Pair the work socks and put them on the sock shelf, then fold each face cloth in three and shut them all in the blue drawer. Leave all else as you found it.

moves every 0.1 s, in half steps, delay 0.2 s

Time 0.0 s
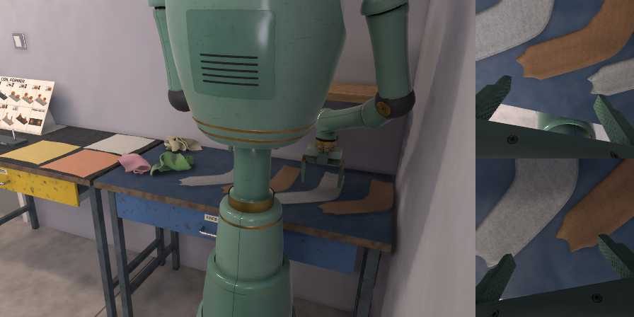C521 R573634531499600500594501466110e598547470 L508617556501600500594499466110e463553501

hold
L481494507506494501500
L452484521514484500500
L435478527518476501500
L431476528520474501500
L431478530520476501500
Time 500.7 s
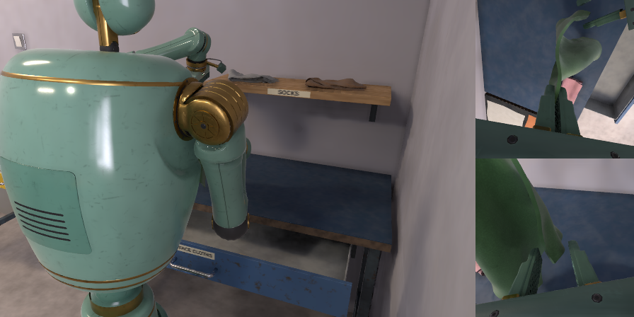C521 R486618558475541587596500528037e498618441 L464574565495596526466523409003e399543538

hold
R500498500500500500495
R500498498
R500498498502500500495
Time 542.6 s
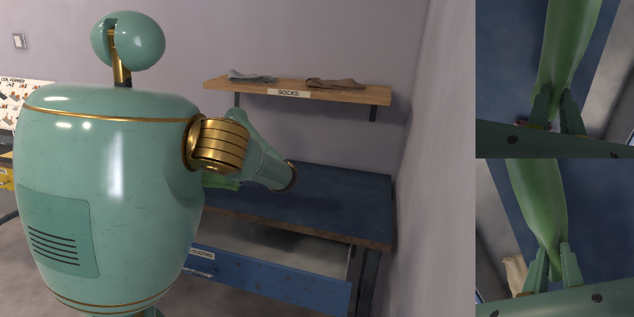C521 R496636537495600502538500593016e532604476 L455637555505600497463499407014e384596539

R489498450 L489500452
R489498450 L487500452
R489498450 L489500452
R489498452 L489498452
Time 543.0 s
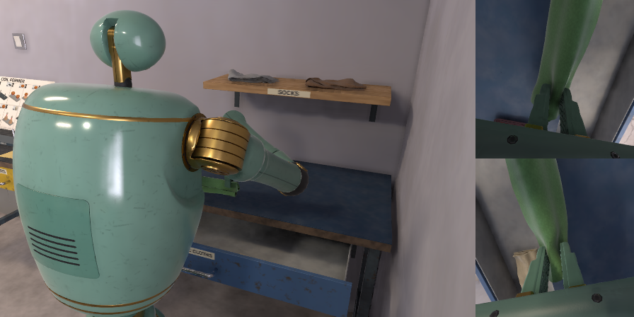C521 R494636527496600502537500593016e539603471 L453637544505600498463500407014e380597538

R489500450 L491498452
R489500448 L491500452
R489500448e515504480 L489500450e496504497
R489502448 L487502450e496506497
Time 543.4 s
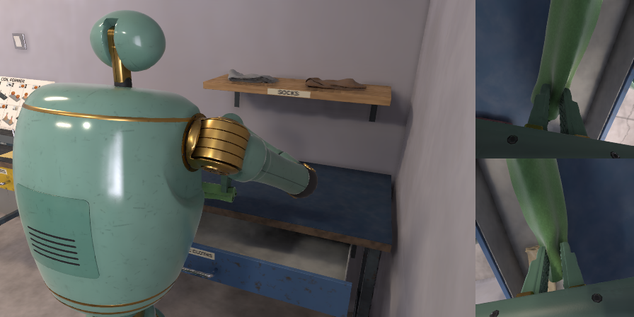C521 R492636517496600502537500593016e544602467 L450636535505600498463500407014e377597539

R487516450 L485518451e495514493
R484534453498498500500 L484532457e490526484
R486550468 L486548468e487538478
R491558480 L489558480e486546472
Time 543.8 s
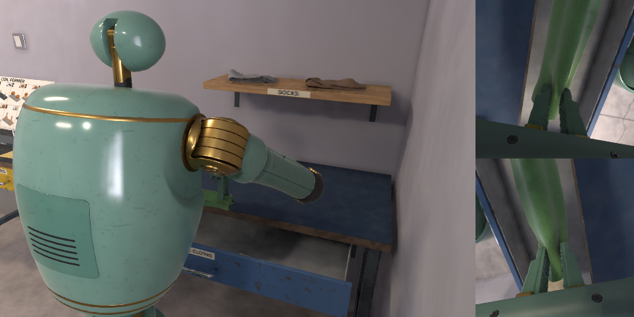C521 R489638505495600502537500593016e547604462 L448638523505600498463499407014e376599538

R497560492 L493560491e488546470
R502558500 L499556496e492540471
R500556500 L501556496e494538469
R498556500 L500556498
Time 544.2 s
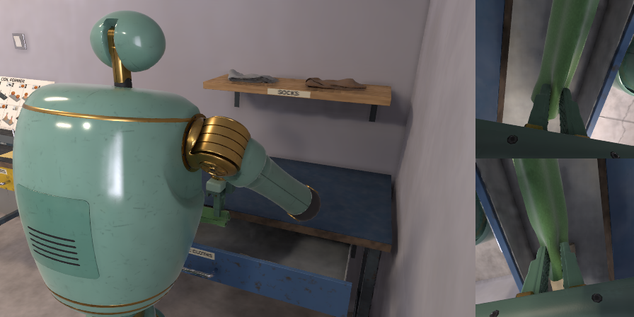C521 R487650500495600500536501593016e543614455 L445650518505600497463499407014e373608532

R500556500 L500558500
R502556500 L498558500
R500556498502500500500 L498556500502498500500
R499554496 L500552498
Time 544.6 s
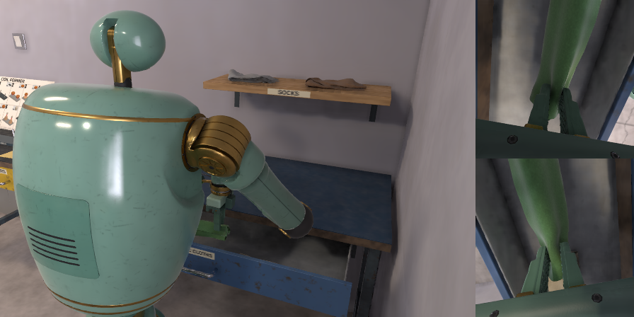C521 R487663500495600500536502593016e538622448 L446663518504600497463499407014e372616525

R498540498 L500540498
R500526500 L500526500
R500522500 L500522502
R500522500 L500522502
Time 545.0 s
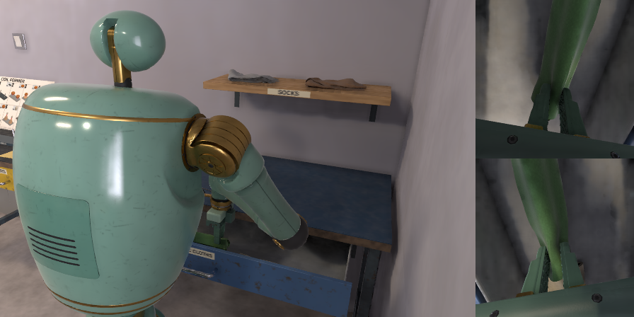C521 R487673499495600500536501593016e535626443 L445674517504600497463499407014e371621520

R500520500 L500520500
R500520500 L500520500
R500520500 L500520500
R500520500 L500520498
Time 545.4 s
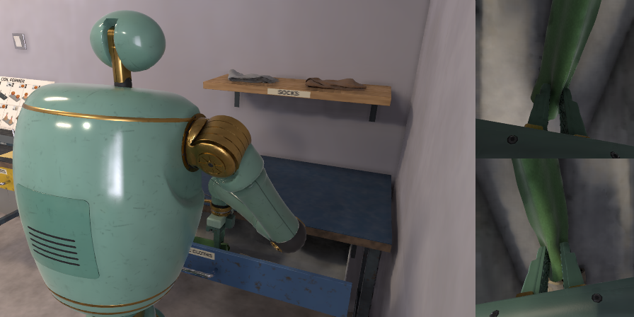C521 R487679499495600501536501593016e533627442 L445680518504600498463499407014e371622518

R498520498 L500520500
R498518498 L498520500
R500510500500500500497 L498512500
R500504500 L500502500500500500497
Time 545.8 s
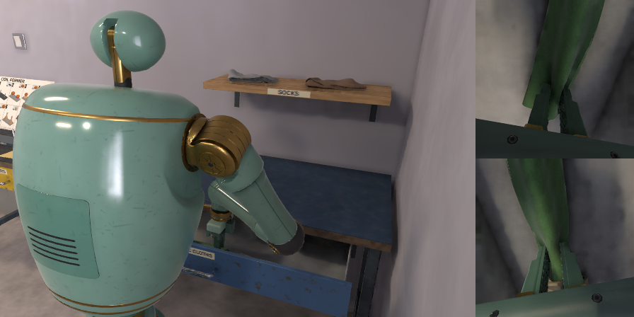C521 R487684499495600501536501593016e532629441 L446684518504600498463499407014e371624517

R500500500
hold
hold
hold
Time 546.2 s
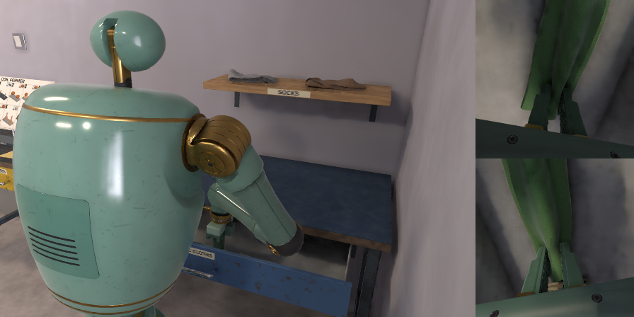C521 R487685499495600501536501593016e532629440 L445686518504600498463499407014e371624516

R500502500500500500494 L498502500500500500495
R500506500 L498506500
R500506498500500500494 L500508500
R500502498 L500506498
L500502498500500500495
L500502500500500500504
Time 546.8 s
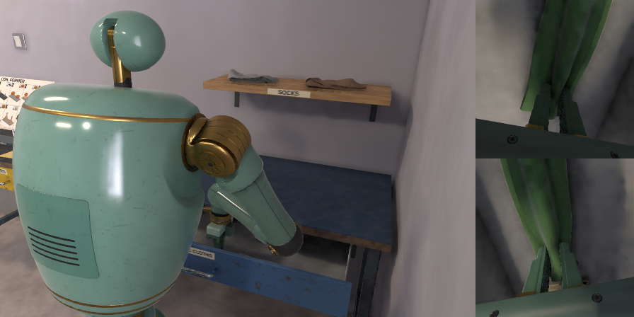C521 R487686499495600501536501593015e532629440 L445687518504600497463499407013e371624516

R500502500500500500514 L500502500500500500514
L500500500500500500504
R500502500500500500505 L500500500500500500496
L500502500
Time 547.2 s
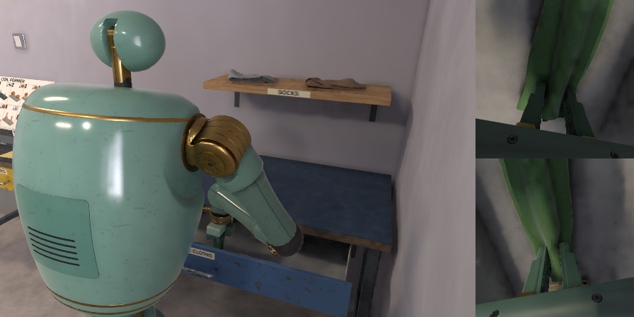C521 R487686499495600501536501593018e532629440 L445687518504600497463499407026e371625516

R500502498
R500502498500500500497
hold
R500502500 L500502500
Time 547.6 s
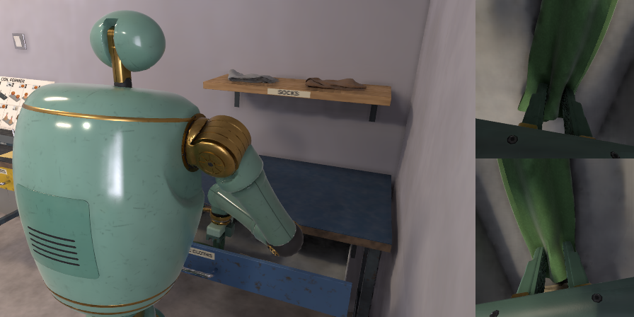C521 R487686499495600501536501593023e532629440 L445688518504600497464499407021e372625516

R500502500500500500508 L500504500500500500507
hold
R500502500
hold
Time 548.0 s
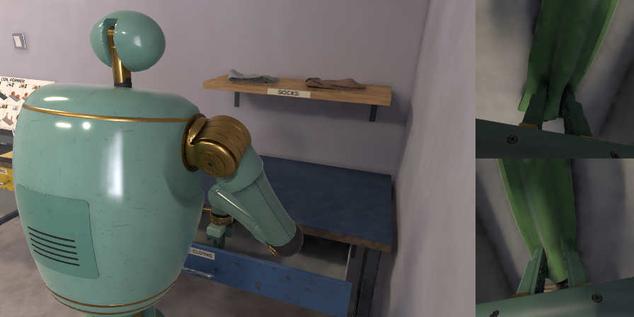C521 R487687499495600501536501593029e532629440 L446688518504600497464499407028e372625516

hold
R500502500
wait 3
R500502500
hold
L498504498
hold
hold
L498502500
hold
hold
R500504500
hold
